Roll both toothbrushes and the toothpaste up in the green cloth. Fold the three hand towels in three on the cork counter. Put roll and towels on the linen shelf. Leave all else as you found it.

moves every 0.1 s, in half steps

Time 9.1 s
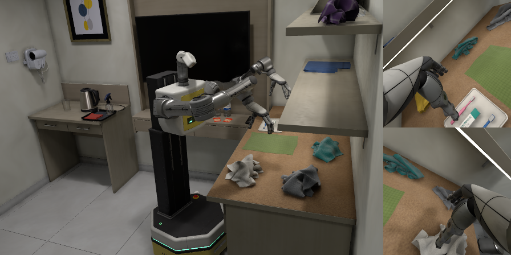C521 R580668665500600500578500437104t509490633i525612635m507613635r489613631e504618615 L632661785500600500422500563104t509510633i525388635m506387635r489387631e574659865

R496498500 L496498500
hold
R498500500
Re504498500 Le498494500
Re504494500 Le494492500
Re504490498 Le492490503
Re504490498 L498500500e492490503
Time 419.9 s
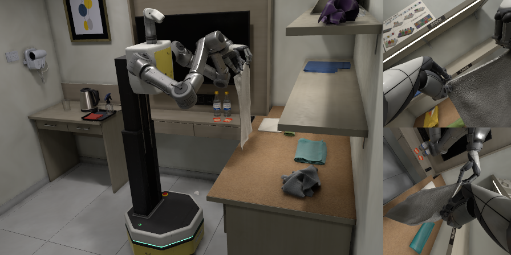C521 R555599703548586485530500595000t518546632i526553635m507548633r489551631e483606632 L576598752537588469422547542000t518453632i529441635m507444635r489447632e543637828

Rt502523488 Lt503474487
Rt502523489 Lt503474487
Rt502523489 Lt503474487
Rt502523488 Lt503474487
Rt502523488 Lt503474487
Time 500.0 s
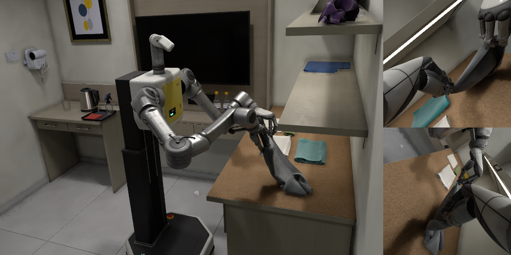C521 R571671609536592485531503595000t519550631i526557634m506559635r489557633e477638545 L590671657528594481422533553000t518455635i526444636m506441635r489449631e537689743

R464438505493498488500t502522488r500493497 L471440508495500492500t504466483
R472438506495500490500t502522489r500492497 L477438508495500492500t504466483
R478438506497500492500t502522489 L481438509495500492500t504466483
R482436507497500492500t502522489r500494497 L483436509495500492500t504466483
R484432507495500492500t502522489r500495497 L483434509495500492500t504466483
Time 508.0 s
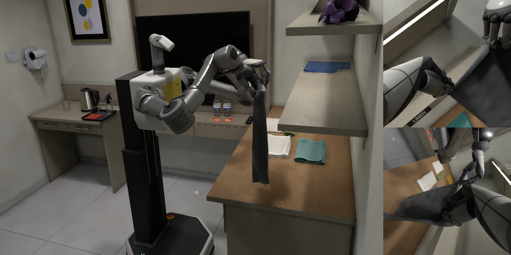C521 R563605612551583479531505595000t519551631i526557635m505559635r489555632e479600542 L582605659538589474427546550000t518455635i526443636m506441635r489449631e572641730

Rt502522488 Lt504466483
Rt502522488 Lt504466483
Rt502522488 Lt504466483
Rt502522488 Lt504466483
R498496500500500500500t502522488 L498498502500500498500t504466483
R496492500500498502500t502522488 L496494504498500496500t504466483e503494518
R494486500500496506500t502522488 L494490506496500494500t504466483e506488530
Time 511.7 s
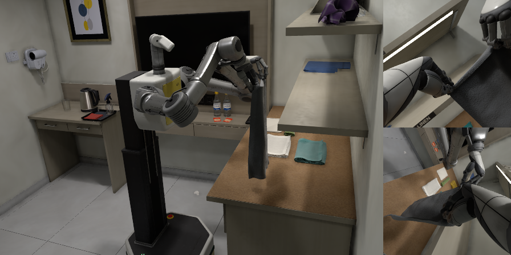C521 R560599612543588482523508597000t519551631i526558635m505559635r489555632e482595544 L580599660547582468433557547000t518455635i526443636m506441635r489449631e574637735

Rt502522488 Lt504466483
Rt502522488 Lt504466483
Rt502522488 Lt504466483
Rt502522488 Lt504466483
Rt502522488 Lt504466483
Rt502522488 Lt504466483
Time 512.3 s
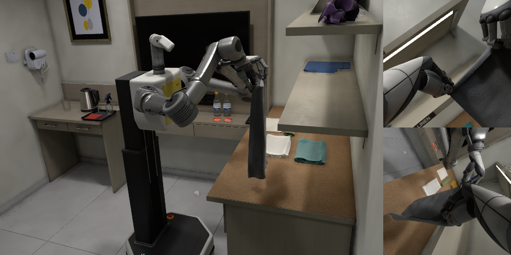C521 R560599612543588482523508597000t519551631i526558635m505559635r489555632e482595544 L580599660547582468433557547000t518455635i526443636m506441635r489449631e574637735

R498500502t502522488 L498502502t504466483
R498508502t502522488 L498510500500500502500t504466483
R500518502500500502500t502522488 L498520500502500502500t504466483
R500528504t502522488 L498528500502500504500t504466483
R502532504502502502500t502522488 L500532498502500504500t504466483
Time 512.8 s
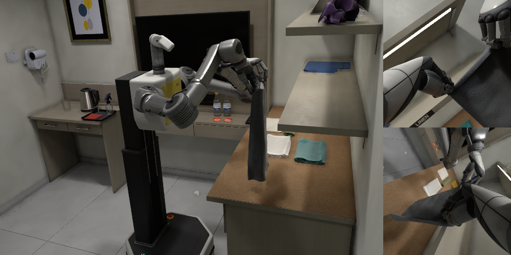C521 R561602612542589482523509597000t519551631i526558635m505559635r489554632e482597544 L580602660546583469432555547000t518455635i526443636m506441635r489449631e573640736

R512530497t502522488 L510528495502500504500t504466483
R523524490t502522488 L523522490504500504500t504466483
R537520485t502522488r500496498 L539520485502500504500t504466483
R545520483t502522488 L547520482502500504500t504466483
R543524485t502522488 L543524485502500504500t504466483
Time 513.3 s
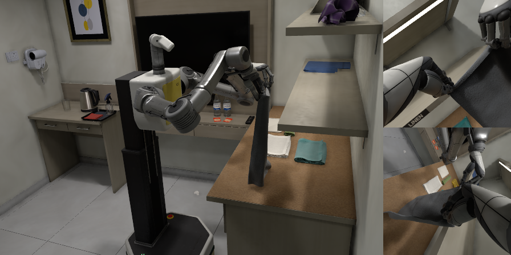C521 R568609610541589483523508597000t519551631i526558635m505559635r489553631e485601545 L588609657542586471429551549000t518455635i526443636m506441635r489449631e571644738

R535528487498500496500t502522488 L535526487t504466483
R525530490497502492500t502522488 L525532492500500500500t504466483
R516534493497502490500t502522488 L520536495500500500500t504466483
R508540495497504490500t502522488 L512540497t504466483
R502544498497504490500t502522488 L506542498t504466483
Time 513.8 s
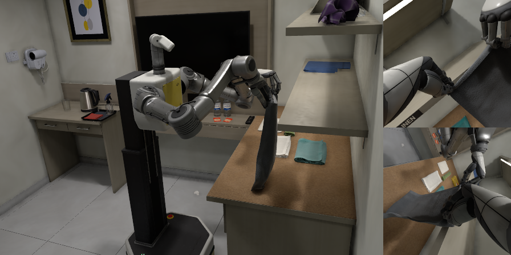C521 R575618607546587481525508596000t519551631i526558635m505559635r489553631e485608545 L595618654541587472429550549000t518455635i526443636m506441635r489449631e569650741

R500548500499504490500t502522488 L500546500498500498500t504466483
R498550502499506490500t502522488 L498550502498500496500t504466483
R496552502499506490500t502522488 L498552504498500496500t504466483
R496552502499506490500t502522488 L500552504498500496500t504466483e474540530
R498552500499506488500t502522488 L500552502496500496500t504466483e474540530
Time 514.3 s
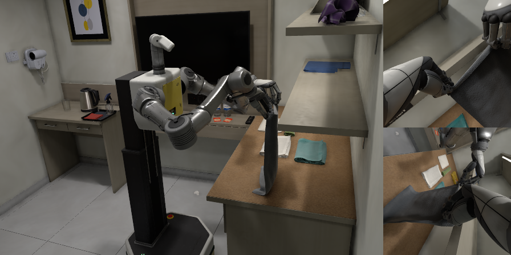C521 R576631607552583478530507595000t519551631i526558635m505559635r489553631e481618543 L595631654543585471430552549000t518455635i526443636m506441635r489449631e563660746

R500550500501506490500t502522488 L500552502496500494500t504466483
R500552500501506490500t502522488 L500552502498500494500t504466483
R500550500501506490500t502522488 L502550502498500496500t504466483
R500550500499504490500t502522488 L502550500498500496500t504466483
R504548498499504490500t502522488 L506548500496500496500t504466483
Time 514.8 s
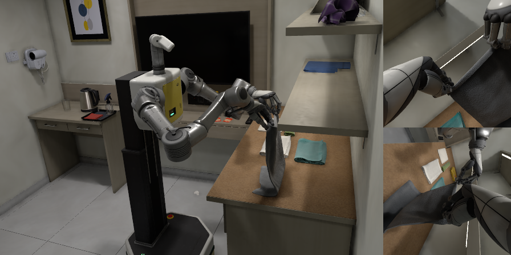C521 R576644606558578476535503594000t519551631i526558635m505559635r489551630e476630543 L596644654546583469432556547000t518455635i526443636m506441635r489449631e556670752

R510546495501506490500t502522488 L510546497498500496500t504466483
R516546493501506490500t502522488 L516544495498500496500t504466483
R521544492499504490500t502522488 L521544492498500496500t504466483
R525544490499504490500t502522488 L527542492496500496500t504466483e483516509
R527542490499504490500t502522488 L529540490496500496500t504466483
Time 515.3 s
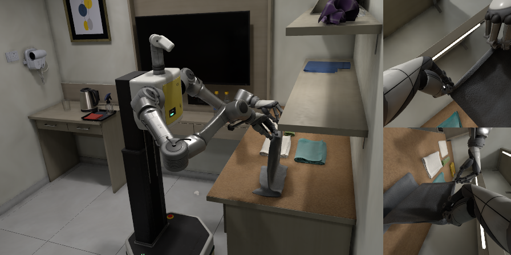C521 R581656604563573474539500592000t519551631i526558635m505559635r489551630e473642545 L601656651549581467434559546000t518455635i526443636m506441635r489449631e549677754

R529538488499504490500t502522488 L531538490498500496500t504466483
R529534488499504490500t502522488 L531536490498500494500t504466483
R531534488501504490500t502522488 L531534490496500494500t504466483
R533534485501504490500t502522488 L533532487496500494500t504466483
R535530485499504488500t502522488 L535530487496500494500t504466483
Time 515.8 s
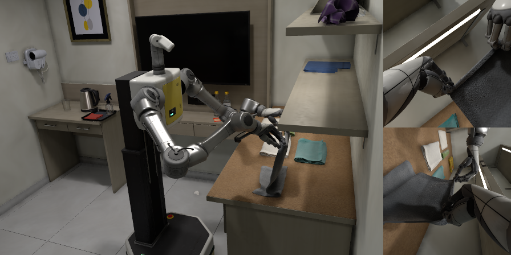C521 R590666600568568472541496591000t519551631i526558635m505559635r489551630e473651549 L610666648552578465436563544000t518455635i526443636m506441635r489449631e546680754

R535528485499504488500t502522488 L539528485496500494500t504466483
R537526485501504490500t502522488 L539526487496500494500t504466483
R539522483501504490500t502522488 L541520485496500494500t504466483e503500482
R543520483501504490500t502522489 L543518485t504466483
R549518480501506488500t502522489 L551516482496500494500t504466483
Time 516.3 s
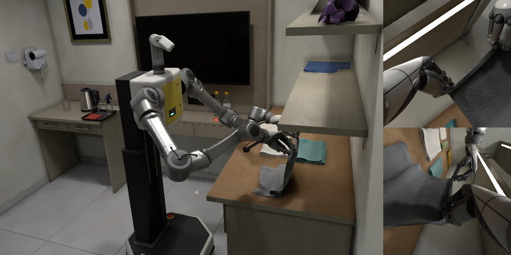C521 R601673596573562470544492590000t519551631i526558635m505559635r489550630e476658554 L620672644555575463439566543000t518455635i526443636m506441635r489449631e545682750

R553516478501506486500t502522488 L555516480496500494500t504466483
R553514478501504486500t502522488 L556512478496500494500t504466483
R549512478501504488500t502522488 L551508480t504466483
R539508483501504490500t502522489 L539506485498500496500t504466483
R525502490t502522489 L525502492t504466483
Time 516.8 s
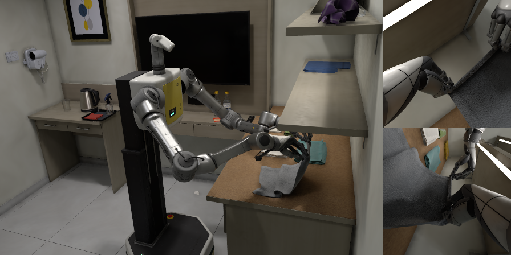C521 R614677591577555468546486588000t519552631i527558635m505559636r489550630e481662560 L633677638557572461441569541000t518455635i526443636m506441635r489449631e547681741

R512498495t502522488i495483492 L512498497t504466483
Rt502522488 Lt504466483
R498496500500500498500t502522488 L500496502t504466483
Rt502522488 Lt504466483
Rt502522488 Lt504466483
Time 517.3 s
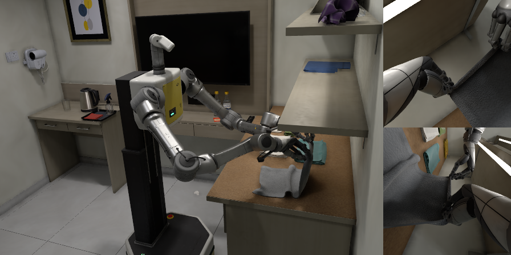C521 R616677590578553468546485588000t519552631i526558635m505559636r489550630e482662561 L635677637558571460441570541000t518455635i526443636m506441635r489449631e547681740

Rt502522488 Lt504466483
Rt502522488 Lt504466483
Rt502522488 Lt504466483
Rt502522488 Lt504466483
Rt502522488 Lt504466483
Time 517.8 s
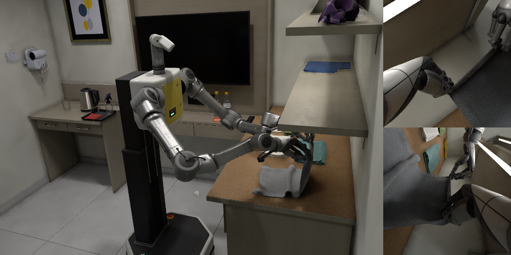C521 R616677590578553468546485588000t519552631i526558635m505559636r489550630e482662561 L635677637558571460441570541000t518455635i526443636m506441635r489449631e547681740

Rt502522488 Lt504466483
Rt502522488 Lt504466483
Rt502522488 Lt504466483
Rt502522488 Lt504466483
Rt502522488 Lt504466483
Rt502522488 Lt504466483
Rt502522488 Lt504466483
Rt502522488 Lt504466483
Rt502522488 Lt504466483
R504498498t502522488 L504498500t504466483
R512500493t502522488 L512498495498500498500t504466483
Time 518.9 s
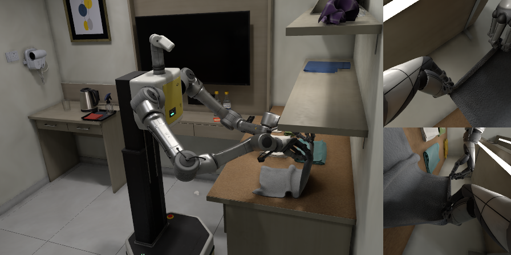C521 R616677589578553468546485588000t519552631i526558635m505559636r489550630e482662561 L636677637558571460442570541000t518455635i526443636m506441635r489449631e547681740

R521500486500502498500t502522488 L521500486498500496500t504466483
R531502482500502496500t502522488 L531502482498500496500t504466483e505494464
R537502479500502494500t502522488 L539502479496500494500t504466483e507490457
R539502479t502522488 L541500479496500494500t504466483
R539502479500502496500t502522488 L539502481496500494500t504466483
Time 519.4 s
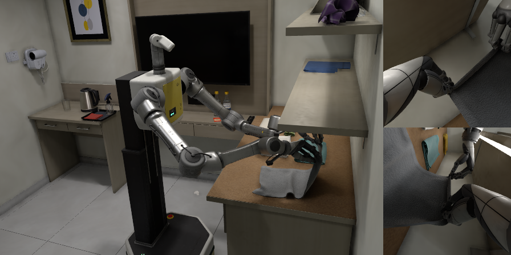C521 R626678584579551467547484587000t519552631i526558635m505559636r489550630e488659563 L646678632560568459444573539000t518455635i526443636m506441635r489449631e548679731

R539500481500502494500t502522488 L539500485496498494500t504466483
R539502485502502494500t502522488 L539500487495498492500t504466483
R541500485502502494500t502522488 L541500485495500492500t504466483
R533500485502502496500t502522488 L535500487495500492500t504466483
R523500490502502496500t502522488 L523502492496500494500t504466483
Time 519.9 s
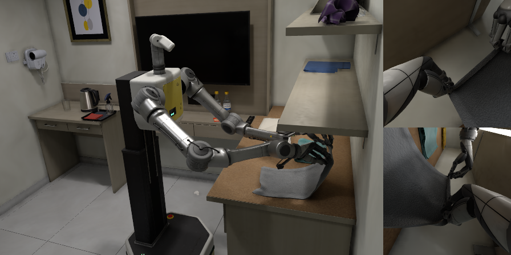C521 R635679580581548466547481586000t519552631i526558635m505559636r489550630e496654566 L655678628564563456448577536000t518455635i526443636m506441635r489449631e546678716

R512498495t502522488 L508502497t504466483
Rt502522488 Lt504466483
Rt502522488 Lt504466483
Rt502522488 L498494504t504466483
Rt502522488 Lt504466483
